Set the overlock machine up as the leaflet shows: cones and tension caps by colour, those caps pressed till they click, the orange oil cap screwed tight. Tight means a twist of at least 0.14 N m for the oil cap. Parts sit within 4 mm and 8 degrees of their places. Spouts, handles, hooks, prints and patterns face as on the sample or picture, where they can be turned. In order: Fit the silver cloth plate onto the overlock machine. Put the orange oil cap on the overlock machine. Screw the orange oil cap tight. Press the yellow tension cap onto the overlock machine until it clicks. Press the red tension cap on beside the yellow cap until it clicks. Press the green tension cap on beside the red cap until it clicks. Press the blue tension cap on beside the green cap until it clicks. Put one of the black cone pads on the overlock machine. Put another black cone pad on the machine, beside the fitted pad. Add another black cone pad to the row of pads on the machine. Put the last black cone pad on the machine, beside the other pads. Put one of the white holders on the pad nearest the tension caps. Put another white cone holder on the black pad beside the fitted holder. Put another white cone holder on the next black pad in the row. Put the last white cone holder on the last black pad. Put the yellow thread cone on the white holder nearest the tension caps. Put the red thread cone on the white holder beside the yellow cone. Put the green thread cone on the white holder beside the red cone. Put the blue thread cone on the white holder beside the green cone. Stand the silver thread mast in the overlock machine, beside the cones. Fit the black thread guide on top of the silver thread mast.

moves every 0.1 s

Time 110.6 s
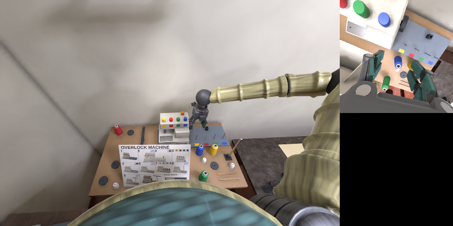C547 R548670377500600500599500516073e646559335 E487546

R529528463500495499500
R529529465500495499500
R529530466499495500500e526521471
R529532466499495500500e525523470
R528533466500495500500
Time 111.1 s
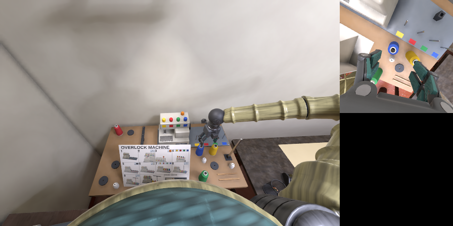C547 R565687357500600500597500526081e661570319 E487546

R526534468500495500500
R524536469500495499500
R522540472500495499500
R520544477500495500500
R517545480500495500500e501513500
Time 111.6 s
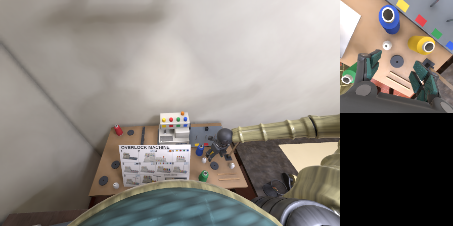C547 R577709342500600500594500535081e668579309 E487546

R513544483500496500500e496512506
R509537488500497500500e493511510
R505528493e493509511
R502518496500499500500e493506510
R501509499
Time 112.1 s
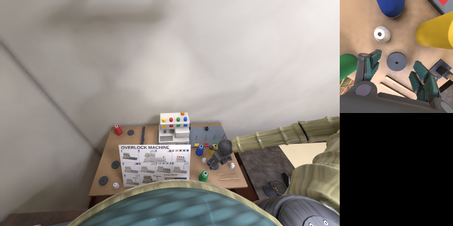C547 R581725337500600500592500539081e665584314 E487546

hold
R499500500
hold
hold
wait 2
R501504499
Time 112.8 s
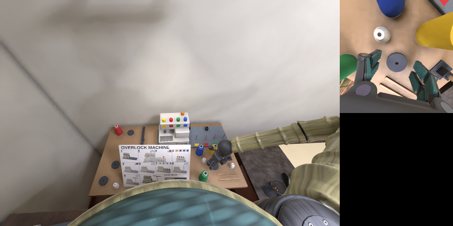C547 R581726337500600500592500539081e665585315 E487546

R502508498
R502510499
R501510499
R500506499
R499502500
